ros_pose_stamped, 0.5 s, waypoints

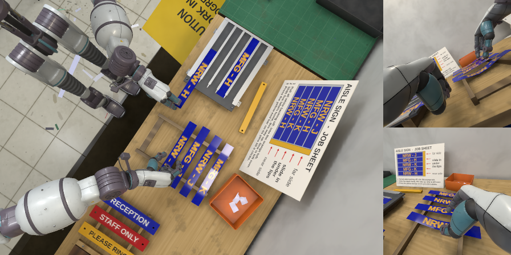R 630 -106 72, -1 59 -81, 100 4 1, 25, tips 21 26 153, 22 90 154, 8 54 93. L 521 76 55, 60 -1 -80, -80 -1 -60, 0, tips 29 -54 100, 26 -59 153, 8 -54 93. Base. Camera 670 -19 1041, -4 6 -100, 83 55 0
right_pose: {position: {x: 0.6299, y: -0.1061, z: 0.0719}, orientation: {x: -0.660, y: -0.686, z: -0.216, w: 0.219}}
right_gripper: {position: 0.0253}
right_thumb: {thumb_x: 0.0213, thumb_y: 0.0261, thumb_z: 0.1534}
right_index: {index_x: 0.0222, index_y: 0.0897, index_z: 0.1545}
right_middle: {middle_x: 0.0083, middle_y: 0.0540, middle_z: 0.0928}
left_pose: {position: {x: 0.5212, y: 0.0757, z: 0.0551}, orientation: {x: -0.675, y: 0.667, z: -0.229, w: 0.220}}
left_gripper: {position: 0.0000}
left_thumb: {thumb_x: 0.0294, thumb_y: -0.0537, thumb_z: 0.1001}
left_index: {index_x: 0.0260, index_y: -0.0591, index_z: 0.1534}
left_middle: {middle_x: 0.0082, middle_y: -0.0544, middle_z: 0.0932}
base: {forward: 0.0000, left: 0.0000, turn_left: 0.000}

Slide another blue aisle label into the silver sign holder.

right_pose: {position: {x: 0.6300, y: -0.1062, z: 0.0719}, orientation: {x: -0.660, y: -0.686, z: -0.216, w: 0.219}}
right_gripper: {position: 0.0252}
right_thumb: {thumb_x: 0.0213, thumb_y: 0.0263, thumb_z: 0.1537}
right_index: {index_x: 0.0214, index_y: 0.0900, index_z: 0.1545}
right_middle: {middle_x: 0.0082, middle_y: 0.0540, middle_z: 0.0924}
left_pose: {position: {x: 0.5219, y: 0.1458, z: 0.0546}, orientation: {x: -0.675, y: 0.666, z: -0.229, w: 0.220}}
left_thumb: {thumb_x: 0.0300, thumb_y: -0.0548, thumb_z: 0.1001}
left_index: {index_x: 0.0259, index_y: -0.0603, index_z: 0.1534}
base: {forward: 0.0000, left: -0.0001, turn_left: 0.000}
